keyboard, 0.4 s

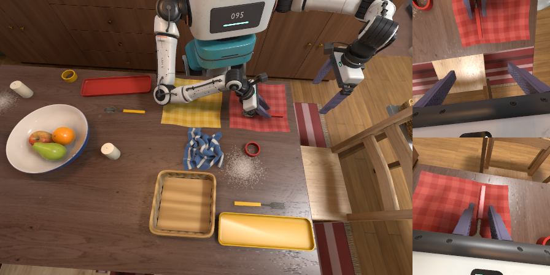R 284 721 469, 68 73 -4, -6 0 -100, 34. L 440 576 450, 0 100 0, 6 0 100, 128. Base. Camera 754, 2 90 43, 100 -2 0

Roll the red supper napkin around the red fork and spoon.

R> a13 r34 s9 j4 L> a7 f5 s8 x12
